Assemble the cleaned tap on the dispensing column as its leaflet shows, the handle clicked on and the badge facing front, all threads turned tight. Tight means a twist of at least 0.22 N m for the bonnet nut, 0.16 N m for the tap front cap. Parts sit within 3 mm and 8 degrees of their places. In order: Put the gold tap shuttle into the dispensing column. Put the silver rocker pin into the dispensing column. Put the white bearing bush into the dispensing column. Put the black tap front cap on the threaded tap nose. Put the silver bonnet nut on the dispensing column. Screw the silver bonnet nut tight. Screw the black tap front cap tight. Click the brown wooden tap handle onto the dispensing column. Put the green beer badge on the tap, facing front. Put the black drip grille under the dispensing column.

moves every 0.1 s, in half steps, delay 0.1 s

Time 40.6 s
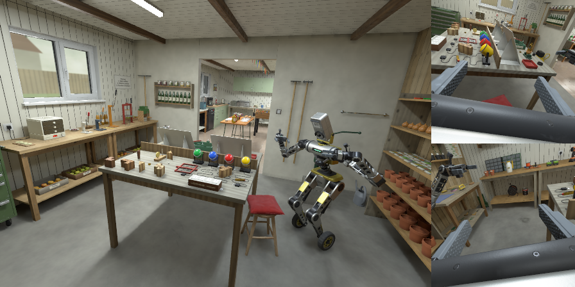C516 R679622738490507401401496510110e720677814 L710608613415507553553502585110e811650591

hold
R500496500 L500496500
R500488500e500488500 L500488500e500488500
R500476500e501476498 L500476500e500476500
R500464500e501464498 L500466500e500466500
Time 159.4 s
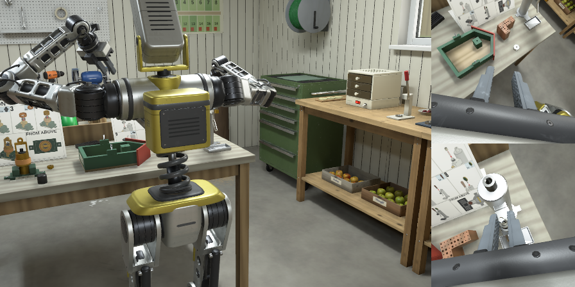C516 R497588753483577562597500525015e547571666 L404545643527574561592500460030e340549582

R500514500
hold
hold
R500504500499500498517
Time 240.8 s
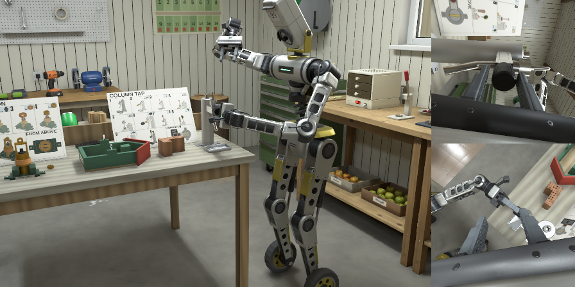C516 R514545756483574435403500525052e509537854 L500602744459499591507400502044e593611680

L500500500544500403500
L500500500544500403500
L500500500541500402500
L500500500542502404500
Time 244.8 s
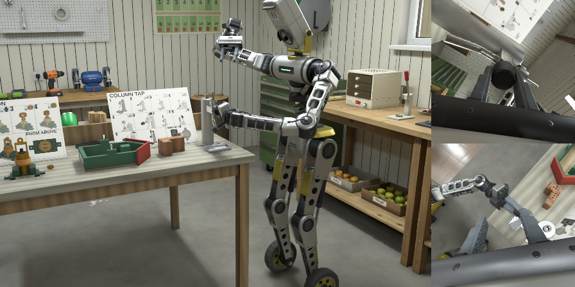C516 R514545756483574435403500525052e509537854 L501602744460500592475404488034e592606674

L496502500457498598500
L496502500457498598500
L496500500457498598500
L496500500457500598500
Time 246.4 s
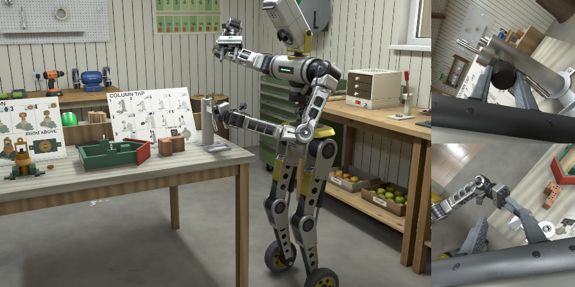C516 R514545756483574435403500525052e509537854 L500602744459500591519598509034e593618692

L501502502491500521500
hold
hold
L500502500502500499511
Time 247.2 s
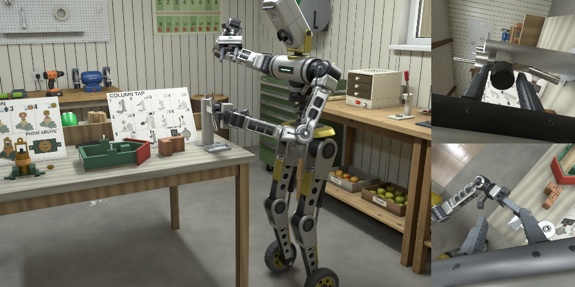C516 R514545756483574435403500525052e509537854 L500602744459499591493600498045e592619694

L500500500518500459500
L500498500534500422500
L500500500541500407500
L500500500542500404500
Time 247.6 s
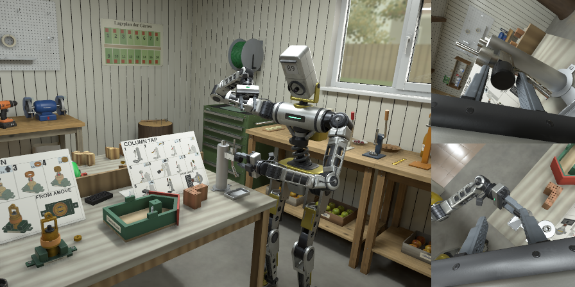C515 R542568645503574433400500495052e508560737 L532624630434500575526594523045e636641609

L500500500571500421500
L500500500571500421500
L500500500571500421500
L500500500571500419500
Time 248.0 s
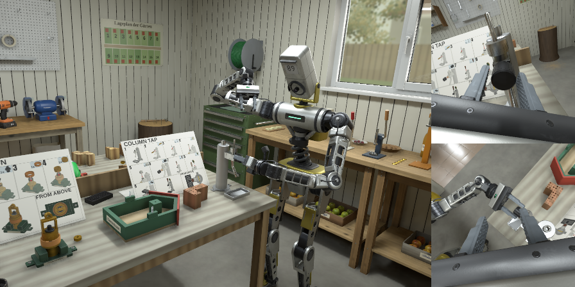C515 R542568645503574433400500495052e508560737 L532624630434500575568540561045e637639605

L500500500571500419500e503492488
L500500500571500421500
L500500500571500421500
L500500500571500421500
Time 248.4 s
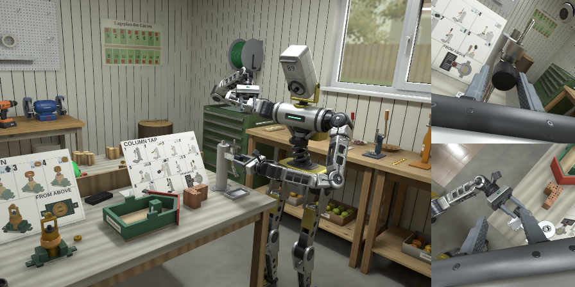C515 R542568645503574433400500495052e508560737 L532624630434500575569461561045e638637602

L500500498569500421500
L500500500569500421500
L500500500571500421500
L502500500571500421500
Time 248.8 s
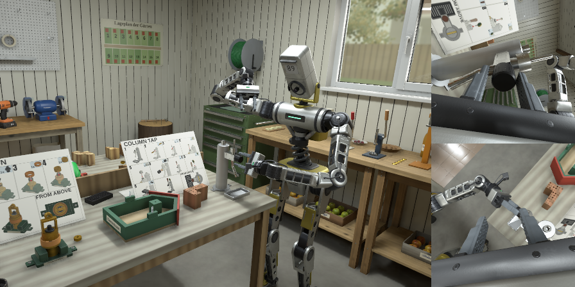C515 R542568645503574433400500495052e508560737 L532624630434500575528407524045e639634598

L500500500571500421500
L500500500571502421500
L500500500569502421500
L500500498569500419500
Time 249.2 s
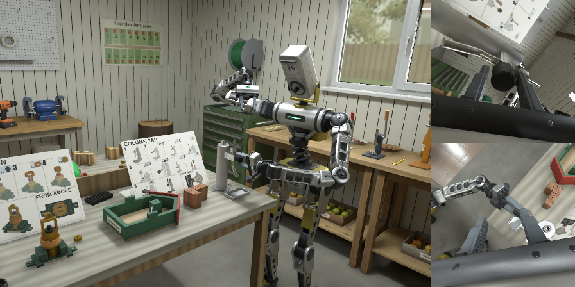C515 R542568645503574433400500495052e508560737 L532624630434499575469409472045e640630593

L500500500571500419500
L500500500565500425500
L500500500541500455500
L500500500513500485500
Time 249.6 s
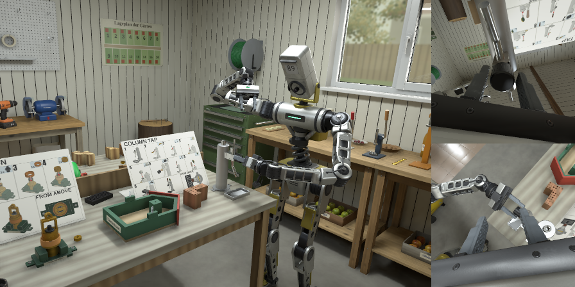C515 R542568645503574433400500495052e508560737 L532624630434500575431461439045e640625588

hold
hold
L500500500500500500460
L500500500500500500460
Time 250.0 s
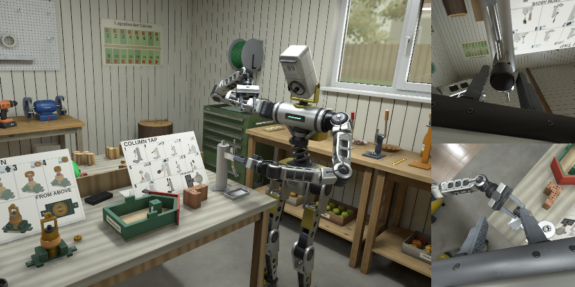C515 R542568645503574433400500495052e508560737 L532624630434500575430464438040e641624588

L500500498500500500490
L500500498500500500490
L500500498496500506490
L500498498472500532500
L500498500448500560500
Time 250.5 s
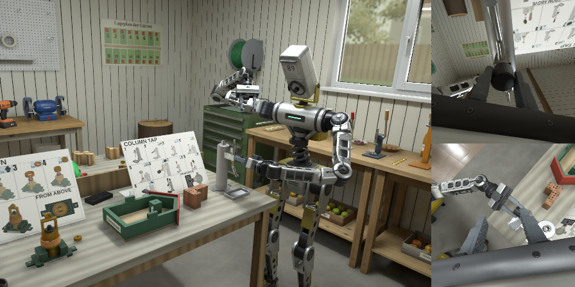C515 R542568646503574433400500495052e508560737 L532624630434500575431462439034e641625588

L500500500437500572500
L500500500435500575500
L500500500435500575500
L500500500435500575500
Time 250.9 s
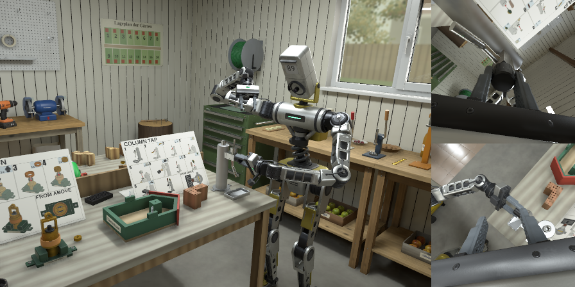C515 R542568645503574433400500495052e508560737 L532624630434500575463413467034e640629592

L500500500435500577500
L500500500435500577500
L500502500435500575500
L500502500435500575500
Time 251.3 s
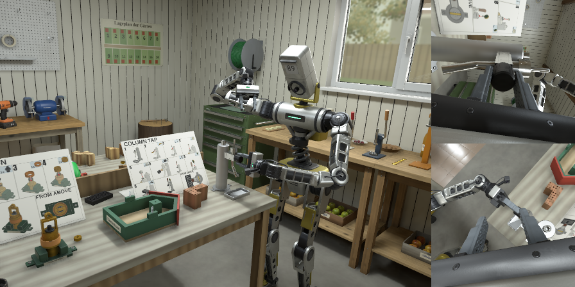C515 R542568646503574433400500495052e508560737 L532624630434500575517403516034e640633596

L500502500435500575500
L500502500435500575500
L500504500433502577500
L500504500433502577500
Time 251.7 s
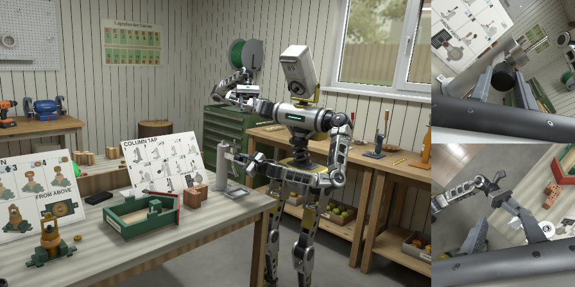C515 R542568646503574433400500495052e508560737 L532624630433500575562444555034e639636600

L498502500433500577500
L498502500437498572500e494514522
L498502498459500547500
hold
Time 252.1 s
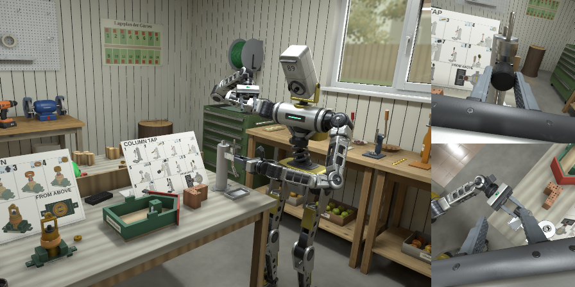C515 R542568645503574433400500495052e508560737 L532624630433500575574514566034e638639604

L498500500496500504500
hold
L498500500494500504500
L498500500476500526500
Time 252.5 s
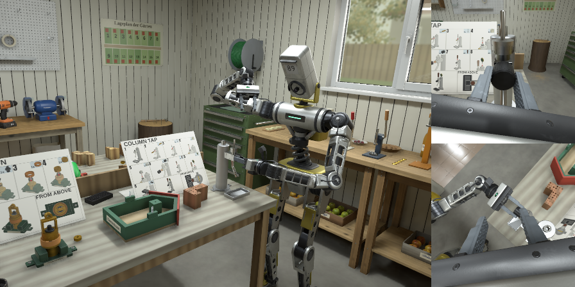C515 R542568645503574433400500495052e508560737 L532624630434499575573523565034e637639605

L498500500461500545500
L498500500470500534500
L500498500487502515500
hold
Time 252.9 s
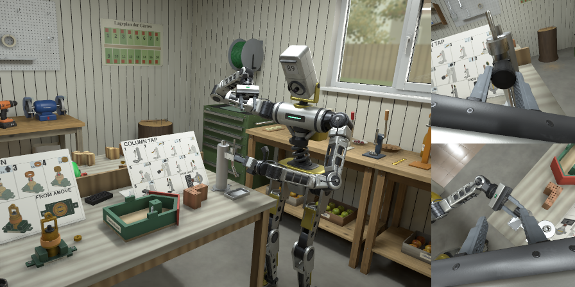C515 R542568645503574433400500495052e508560737 L532625630434500575565549558034e637640606

hold
L500496502476500528500
L500496502457500549500
L500498502470500536500
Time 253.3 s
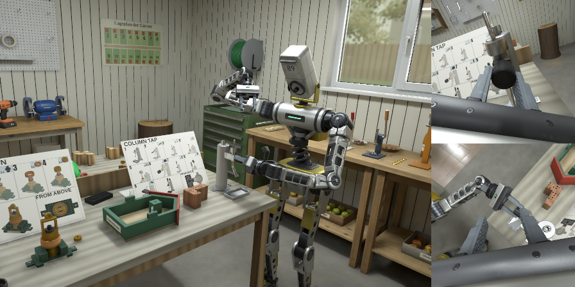C515 R542568645503574433400500495052e508560737 L532625630434500575561559554034e637640606

L500500500489500513500
hold
L500500500498500502500
hold
L498500500494500506500
